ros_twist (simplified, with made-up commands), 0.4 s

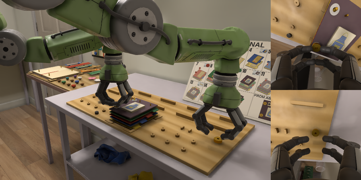R 458 -282 845, -9 -1 -100, 13 -99 0, 32, tips 18 -24 131, 18 24 131, -18 24 130, -18 -23 131. L 355 48 872, -7 -4 -100, 41 -91 0, 17, tips 19 17 131, 18 -16 131, -18 -7 127, -18 5 127. Base. Camera -100 -529 1183, 66 68 -33, 71 -70 -2

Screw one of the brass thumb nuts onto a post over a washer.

right_twist: {linear: {x: 0.000, y: 0.000, z: 0.000}, angular: {x: 0.00, y: 0.00, z: 0.00}}
right_gripper: {position: 0.032}
right_thumb: {thumb_x: 0.000, thumb_y: 0.000, thumb_z: 0.000}
right_index: {index_x: 0.000, index_y: 0.000, index_z: 0.000}
right_middle: {middle_x: 0.000, middle_y: 0.000, middle_z: 0.000}
right_ring: {ring_x: 0.000, ring_y: 0.000, ring_z: 0.000}
left_twist: {linear: {x: 0.003, y: -0.007, z: 0.000}, angular: {x: 0.00, y: -0.01, z: 0.46}}
left_gripper: {position: 0.020}
left_thumb: {thumb_x: 0.001, thumb_y: 0.034, thumb_z: 0.015}
left_index: {index_x: 0.003, index_y: -0.053, index_z: 0.030}
left_middle: {middle_x: 0.000, middle_y: -0.023, middle_z: 0.013}
left_ring: {ring_x: 0.000, ring_y: 0.022, ring_z: 0.010}
cmd_vel: {linear: {x: 0.000, y: 0.000}, angular: {z: 0.000}}
